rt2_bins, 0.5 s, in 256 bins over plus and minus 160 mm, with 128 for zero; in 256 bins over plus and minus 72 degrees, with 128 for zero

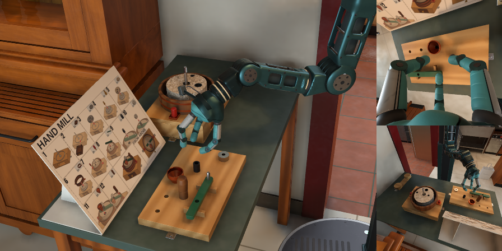R 504 209 940, 36 17 -92, -71 -59 -39, 45, tips 0 -31 153, 27 15 152, -27 15 153. Base. Camera 246 1308 1785, 20 -80 -57, -98 -20 -6

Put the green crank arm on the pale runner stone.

0 128 128 128 128 128 128 177 128 128 128 128 128 128 128 128 128 128 128 148
